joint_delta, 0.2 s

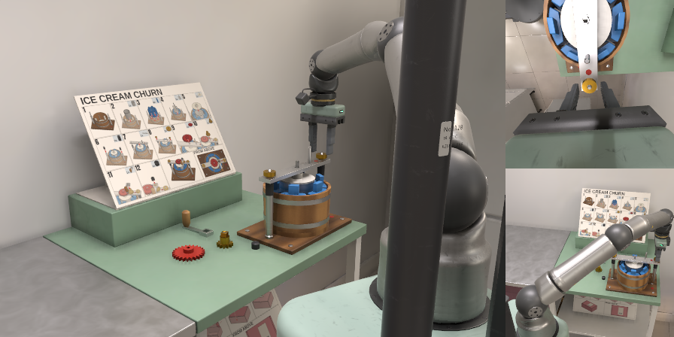R joints 37 57 36 56 -30 75 -121, 673 -248 200, 0 0 -100, 92 40 0, 41. Torso joints 574. Base. Camera -409 505 512, 86 -43 -27, -45 -89 -1

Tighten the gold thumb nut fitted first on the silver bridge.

R501507496510498484503500
